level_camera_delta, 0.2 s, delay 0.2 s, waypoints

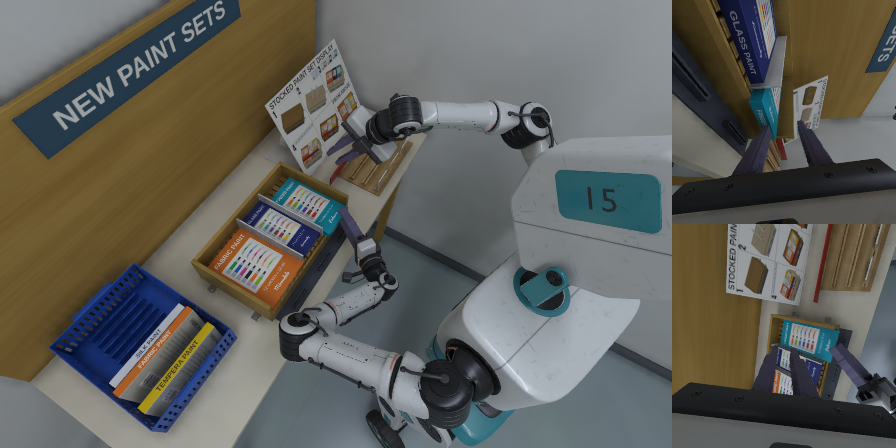R 40 729 650, -50 82 29, 71 57 -41, 22. L 76 961 605, -41 11 91, -12 -99 6, 50. Base. Camera 1057, 5 85 52, 100 -5 0

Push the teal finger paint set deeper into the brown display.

R500501500500500500500 L484500508500500500501 B500500500
